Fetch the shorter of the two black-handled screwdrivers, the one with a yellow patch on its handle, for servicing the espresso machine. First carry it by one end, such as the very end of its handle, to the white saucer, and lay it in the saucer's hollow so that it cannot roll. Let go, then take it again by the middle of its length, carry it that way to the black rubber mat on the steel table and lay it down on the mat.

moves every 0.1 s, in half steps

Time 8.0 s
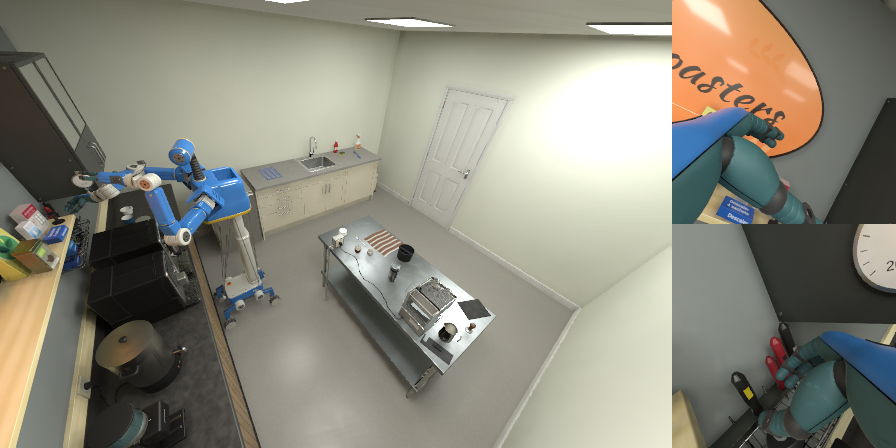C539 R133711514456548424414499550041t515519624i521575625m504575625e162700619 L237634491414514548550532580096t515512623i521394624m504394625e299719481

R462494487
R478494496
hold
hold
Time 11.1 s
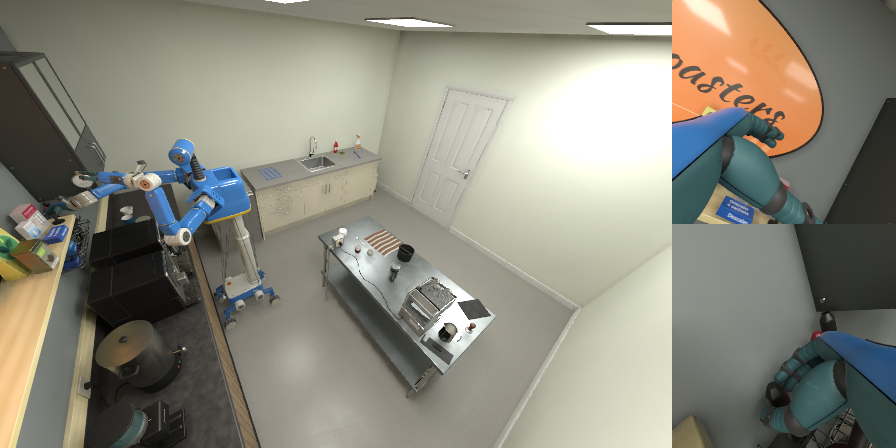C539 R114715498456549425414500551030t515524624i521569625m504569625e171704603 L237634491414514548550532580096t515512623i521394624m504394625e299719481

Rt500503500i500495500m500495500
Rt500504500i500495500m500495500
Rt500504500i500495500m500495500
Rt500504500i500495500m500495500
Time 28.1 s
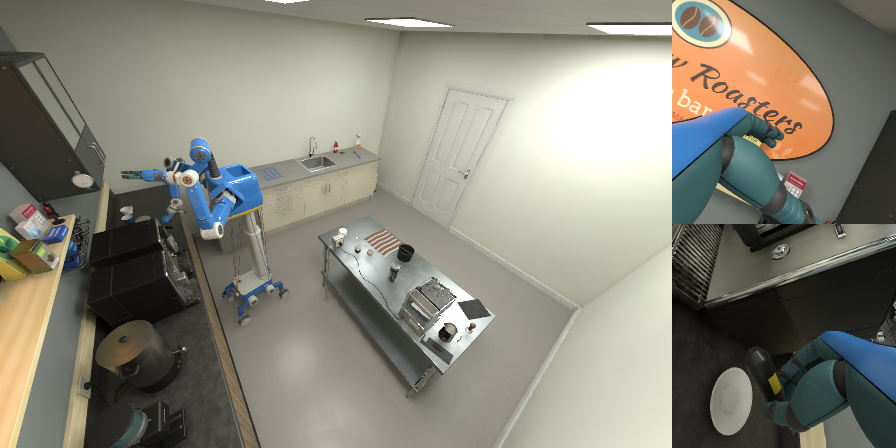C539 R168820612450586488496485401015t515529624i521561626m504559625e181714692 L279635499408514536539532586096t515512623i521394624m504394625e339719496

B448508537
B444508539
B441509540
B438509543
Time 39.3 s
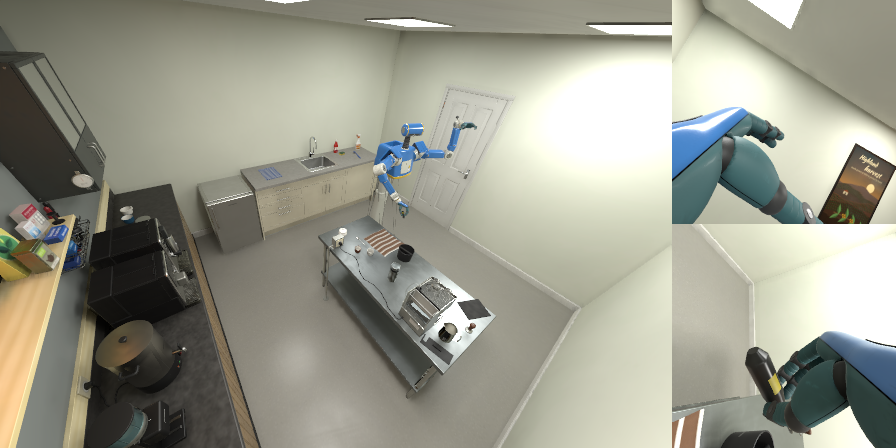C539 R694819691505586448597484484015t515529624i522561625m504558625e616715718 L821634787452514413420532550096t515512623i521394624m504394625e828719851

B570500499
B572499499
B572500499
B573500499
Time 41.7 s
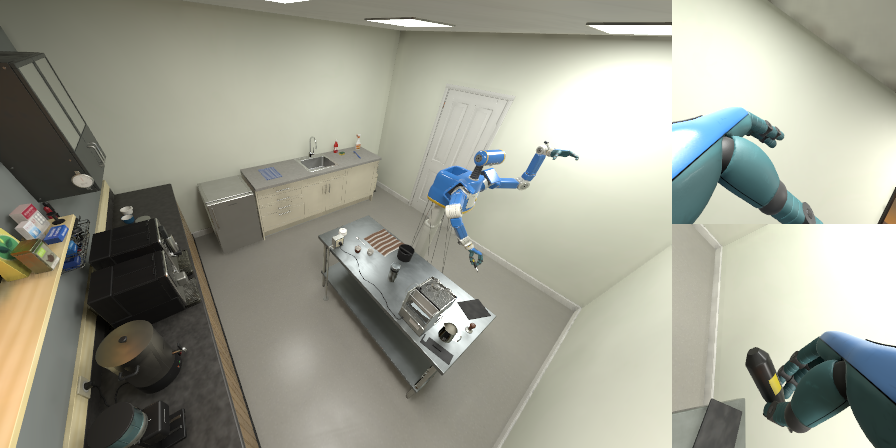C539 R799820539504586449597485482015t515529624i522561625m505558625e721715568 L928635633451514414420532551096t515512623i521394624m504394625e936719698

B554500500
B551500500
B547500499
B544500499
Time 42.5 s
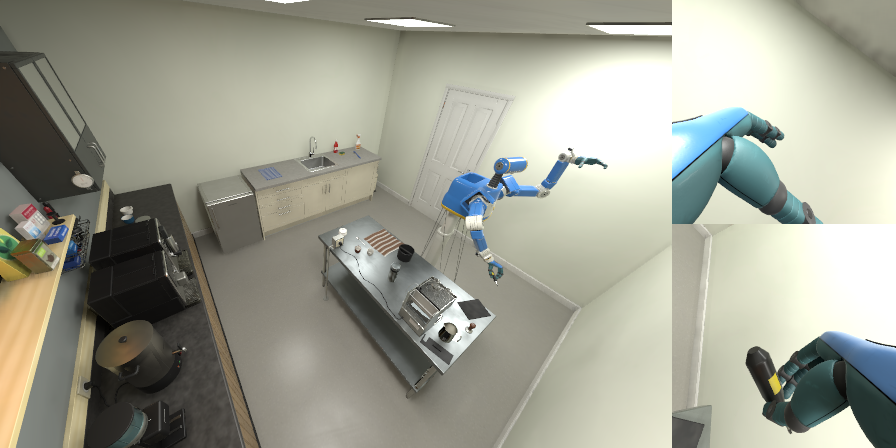C539 R820820509504586448597485482015t516529624i522561625m505558625e743714536 L949634602450514414420532551096t515512623i521394624m504394625e958719666

B526500500
B522500500
B519500500
B516500500
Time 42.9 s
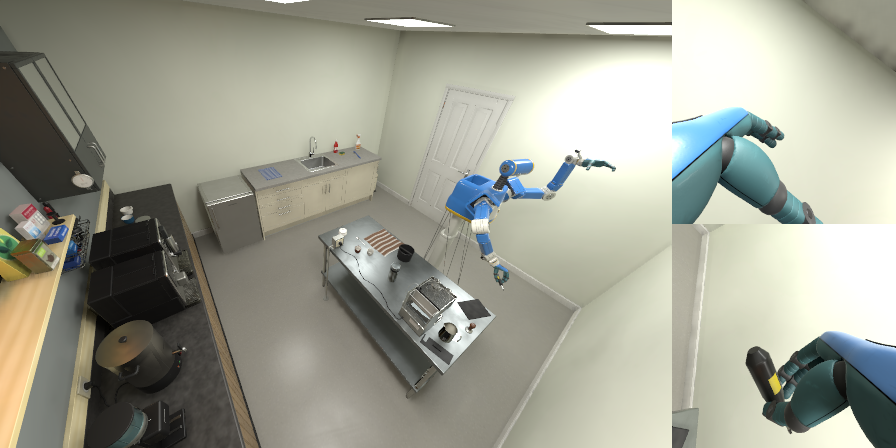C539 R825820501504586449597485482015t516529624i522561625m505558625e749714528 L954634594450514414420532551096t515512623i521394624m504394625e964719658

B511500500
B507500500
hold
hold
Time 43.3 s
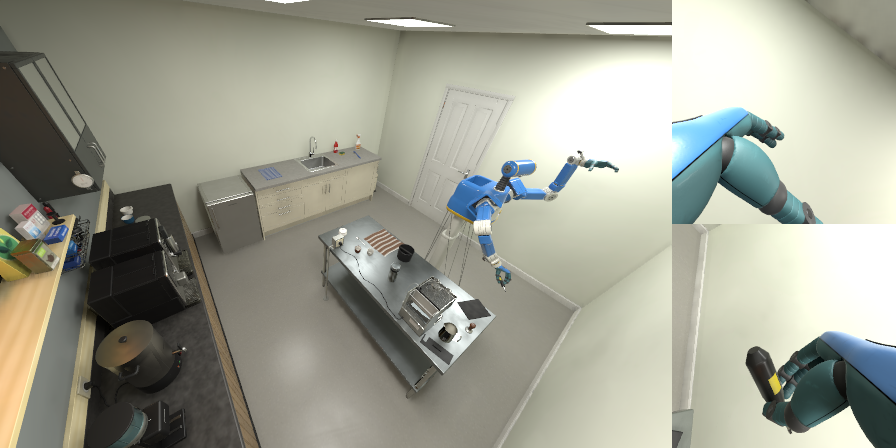C539 R827820499504586449597485482015t516529624i522561625m505558625e751714525 L956634592450514414420532551096t515512623i521394624m504394625e966719655

hold
R488516498500508500500
R478540489502518501500
R470562483502526501500
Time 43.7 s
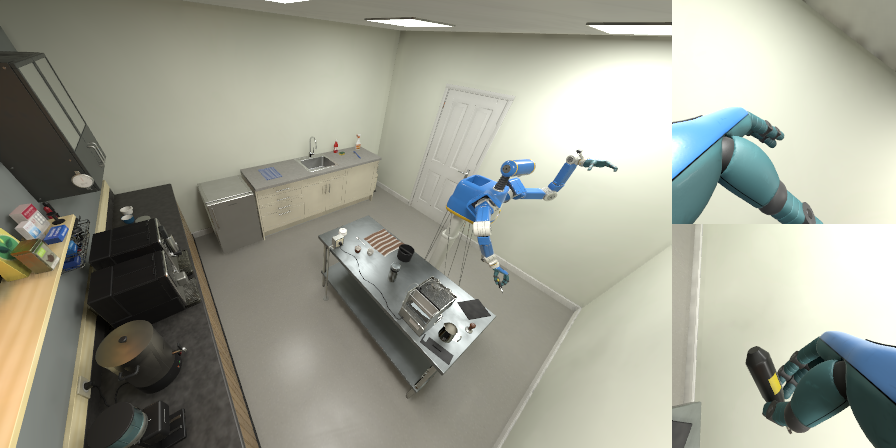C539 R824825498500586449595485474015t516529624i522561625m505558625e752717524 L955634593451514414420533551096t515512623i521394624m504394625e966719655

R464572481499530502500
R456582478499536502500e534566485
R452586479497538503500e538568486
R452588479497538503500e538572491
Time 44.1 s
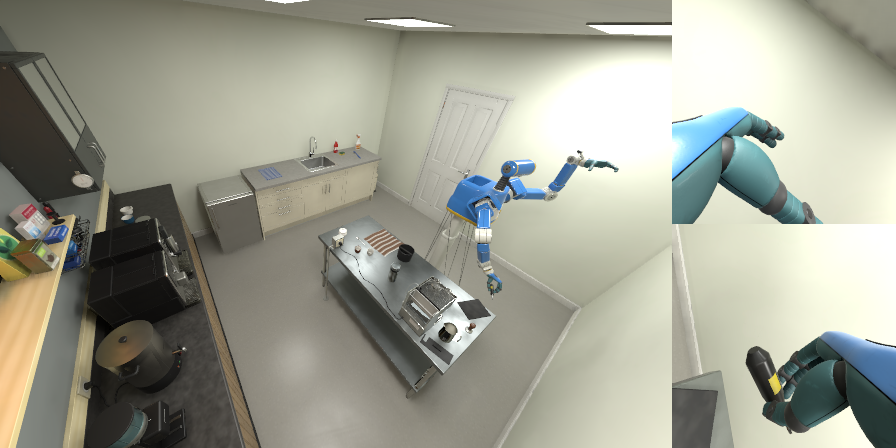C539 R815842493486585450587486452015t516529624i522561625m505558625e758729522 L955634592450514414420532551096t515512623i521394624m504394625e966719655

R451588481497538503500
R454584480495538503500
R456580480494538505500
R463568485496532505500e533564508
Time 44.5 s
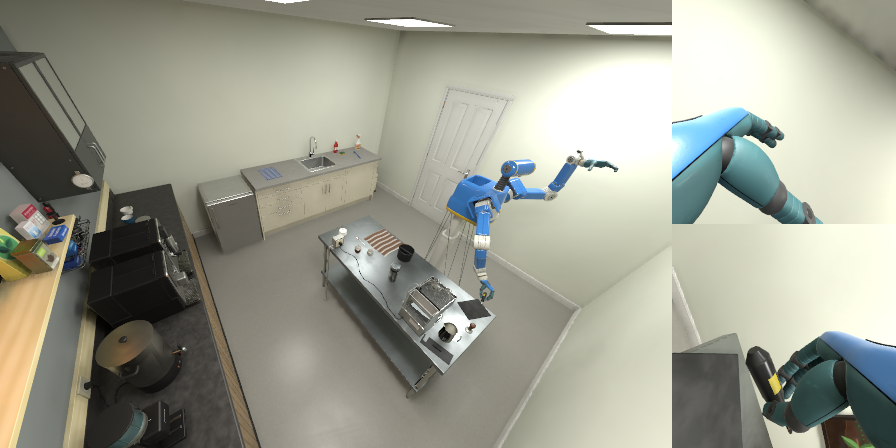C539 R805859489471584453572486432015t516529624i522561625m505558625e764745523 L955634593450514414420532551096t515512623i521394624m504394625e966719655

R469558486497528503500
R476546489498522501500
R479534494498518501500
R487516496
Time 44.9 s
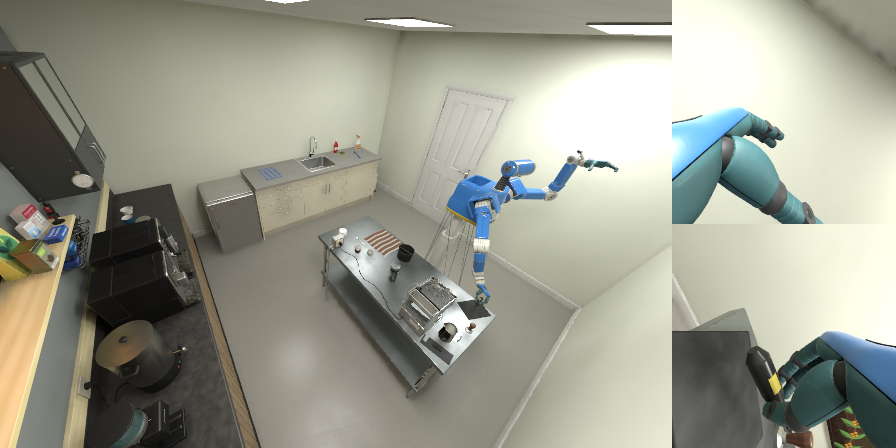C539 R800868487464583457561486422015t516529624i522561625m505558625e768754525 L955634593450514414420532551096t515512623i521394624m504394625e966719655

R494504500500504500500
hold
hold
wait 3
R500496500
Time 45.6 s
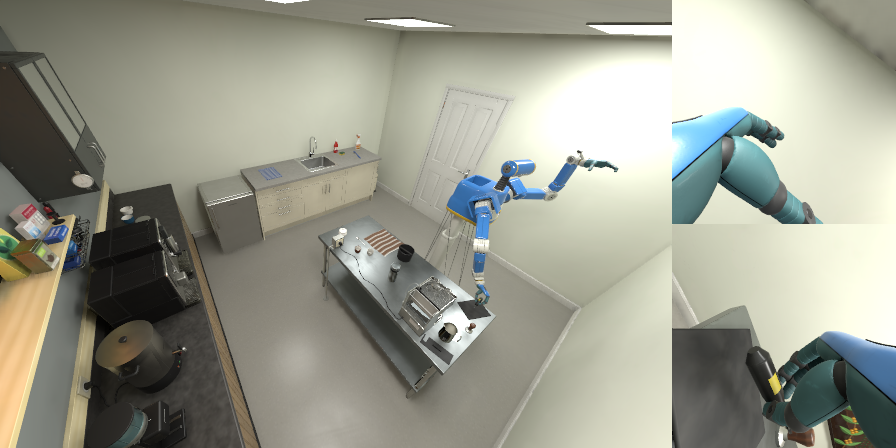C539 R800869487463583457561486422015t516529624i522561625m505558625e768755525 L955634593450514414420532551096t515512623i521394624m504394625e966719655

hold
Rt501514496
hold
hold
R497516497
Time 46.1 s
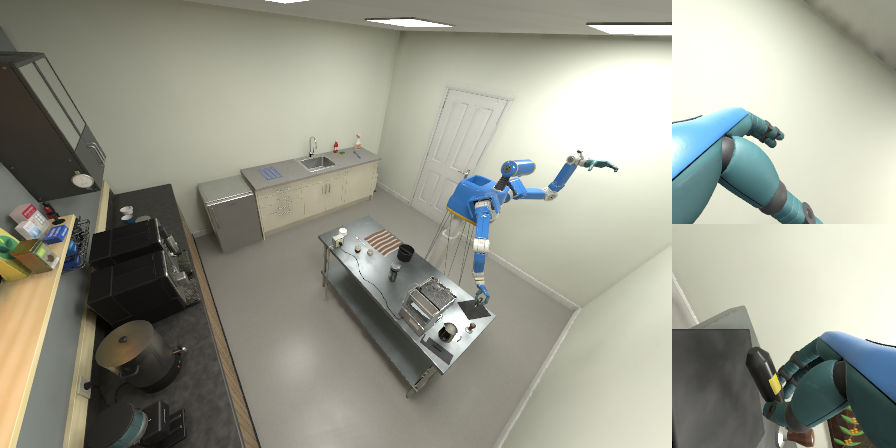C539 R800869487463583457561486422015t515529624i522561625m505558625e768755525 L955634593450514414420532551096t515512623i521394624m504394625e966719655

R493536494
R493546496
R495542496e523536513
R496534499e524532511
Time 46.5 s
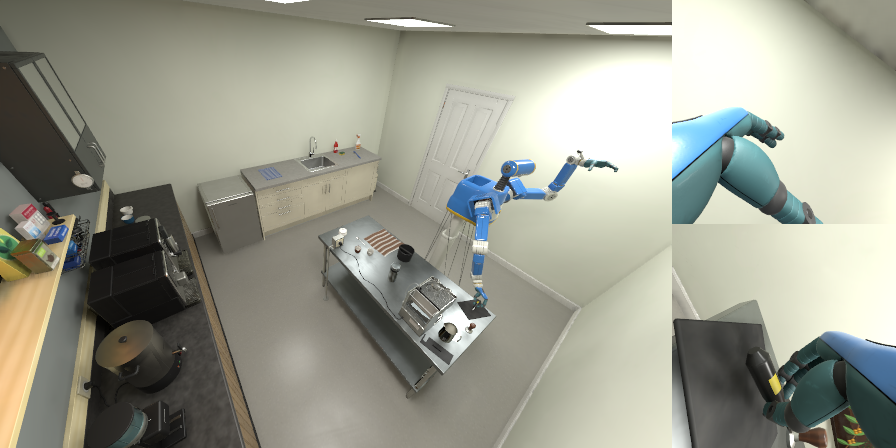C539 R799877486463583457560486422015t515529624i522561625m505558625e771762528 L955634593450514414420532551096t515512623i521394624m504394625e966719655

R499528502
R499520502
R499514502
hold
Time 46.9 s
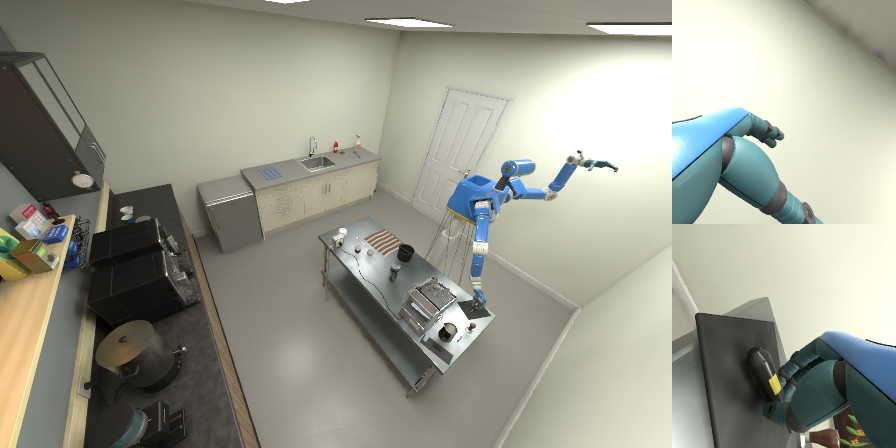C539 R799882486463583457561486422015t515529624i522561625m505558625e774766530 L955634593450514414420532551096t515512623i521394624m504394625e966719655

R498500501
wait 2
R499498502
Rt501507499i499495499m500499500
Rt500499500i500499500m500499500
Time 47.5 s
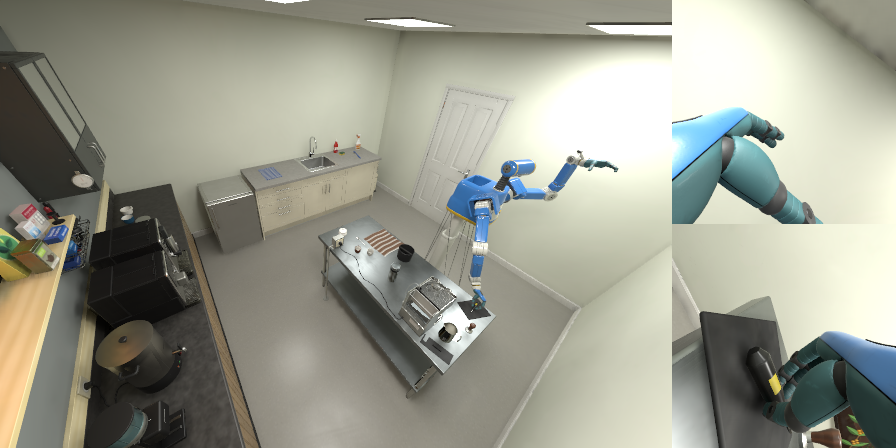C539 R799882486463583457561486422016t515529624i521561626m505559626e774767530 L955634593450514414420532551096t515512623i521394624m504394625e966719655

Rt500498500i500502500m500502500
Rt500496500i500504500m500504500
Rt500493500i500509500m500513500
Rt500494500i500508500m500511500
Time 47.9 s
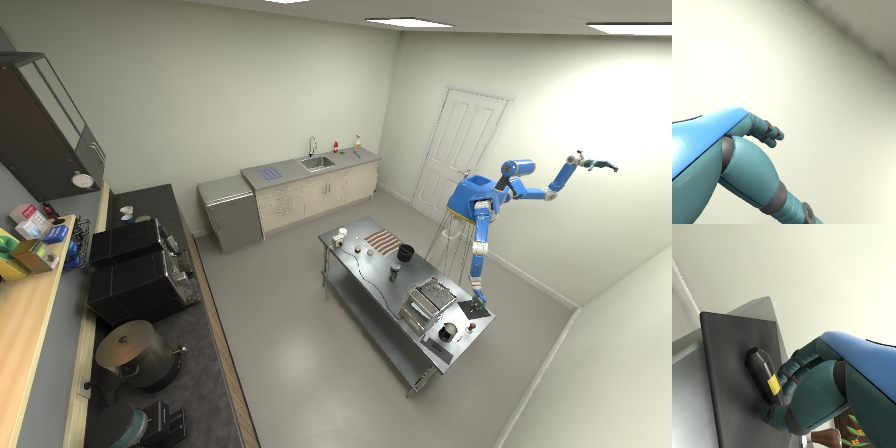C539 R799882486463583457561486422028t515523624i522567626m504566626e774767530 L955634593450514414420532551096t515512623i521394624m504394625e966719655

Rt500498500
Rt500501500m500502500
R498488501t500498500i500504500m500504500
R498470501
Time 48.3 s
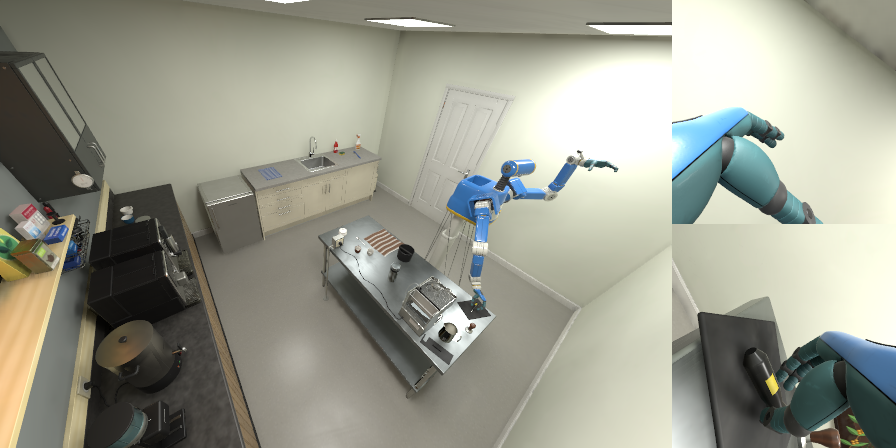C539 R799881486463583457561486422036t515521624i522572626m504572626e774766530 L955634593450514414420532551096t515512623i521394624m504394625e966719655

R499450502t500490500i499511500m500511500
R502436507t500486500i499514500m500514500e480450475
R507424517e478442475
R514418536e478440477
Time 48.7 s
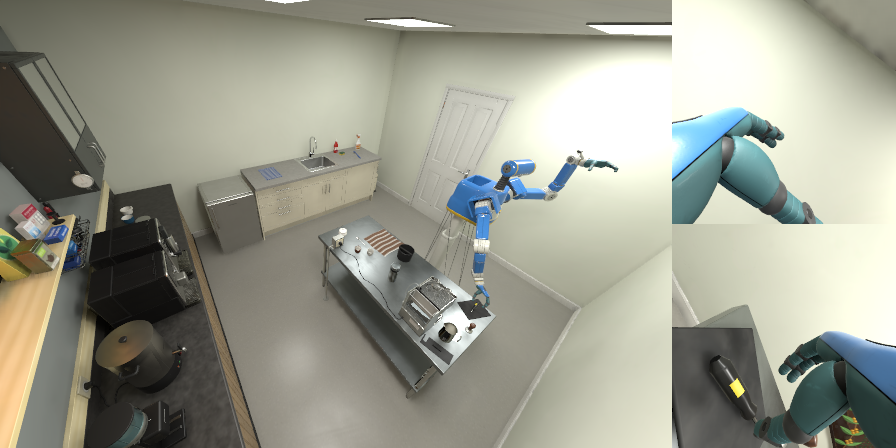C539 R801868488464583457561486422062t515508624i521586626m504586626e769756525 L955634593450514414420532551096t515512623i521394624m504394625e966719655

R524418553
R529420563
R530426566
R529434563
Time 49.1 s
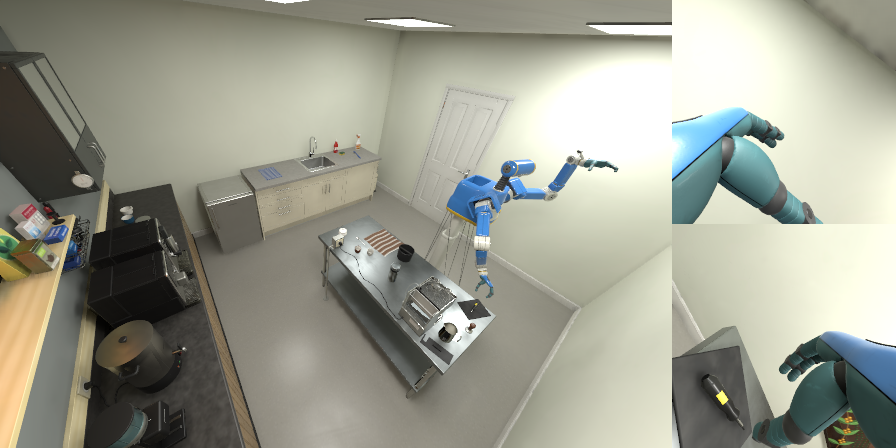C539 R806853500464583457561486422065t515507624i521587626m504587626e765747523 L955634593450514414420532551096t515512623i521394624m504394625e966719655

R527444556e502484494
R522454546e506488493
R514468531
R506484516
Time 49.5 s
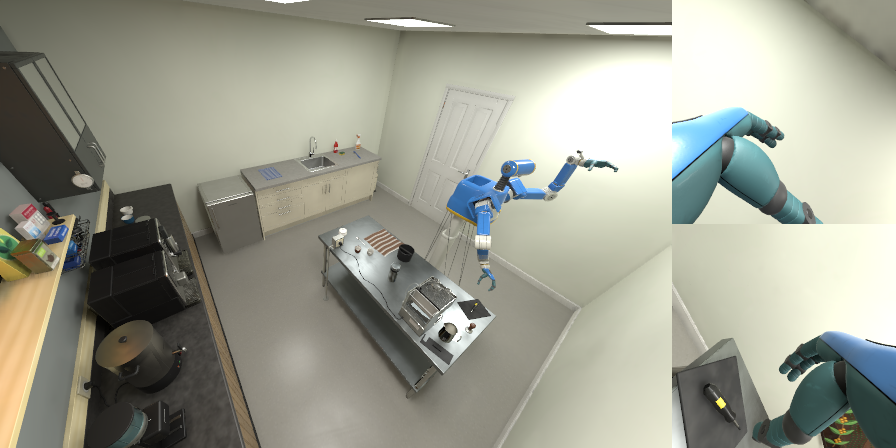C539 R811845508463583457561486422065t515507624i521587626m504587626e765744522 L955634593450514414420532551096t515512623i521394624m504394625e966719655

R501494504
hold
hold
hold
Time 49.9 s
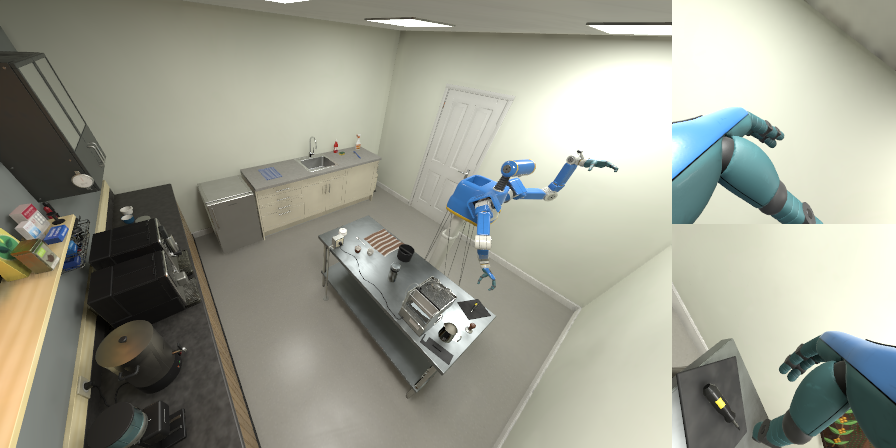C539 R811845508463583457561486422065t515507624i521587626m504587626e765744522 L955634593450514414420532551096t515512623i521394624m504394625e966719655

hold
hold
hold
hold
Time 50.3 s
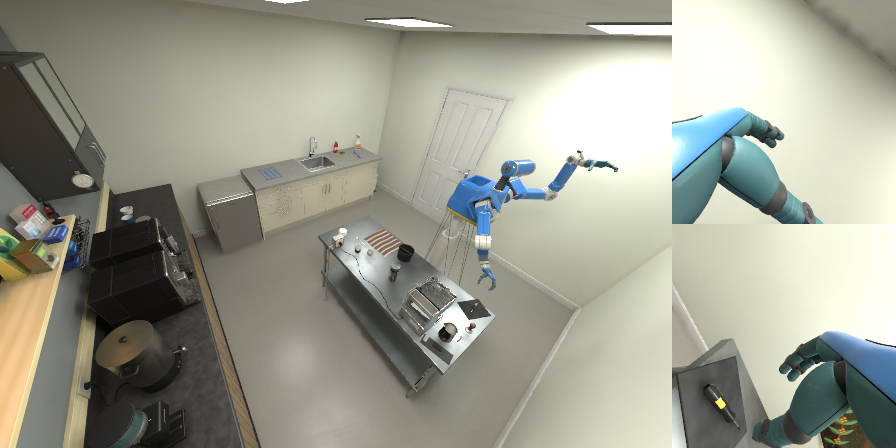C539 R811845508463583457561486422065t515507624i521587626m504587626e765744522 L955634593450514414420532551096t515512623i521394624m504394625e966719655

hold
hold
hold
hold
hold
R498498501
done
